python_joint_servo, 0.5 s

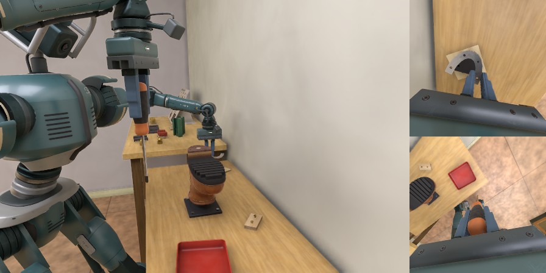R joints 123 36 -91 94 -61 105 -124, 421 -151 408, 0 1 -100, 10 -99 -1, 27. L joints 113 96 -125 91 -93 79 115, 332 579 99, -1 1 -100, -88 -48 0, 14. Torso joints 329. Base. Camera 685 -585 469, -30 93 -23, 95 30 -3
right.servo_j([2.143, 0.633, -1.592, 1.646, -1.071, 1.840, -2.167])
right.gripper.move(0.027)
left.servo_j([1.978, 1.670, -2.181, 1.590, -1.621, 1.373, 2.007])
left.gripper.move(0.014)
torso.move(0.329)
base.move(0.000, 0.000, 0.000)

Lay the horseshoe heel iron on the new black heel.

right.gripper.move(0.000)
left.servo_j([1.922, 1.638, -2.228, 1.560, -1.598, 1.272, 2.177])
left.gripper.move(0.000)
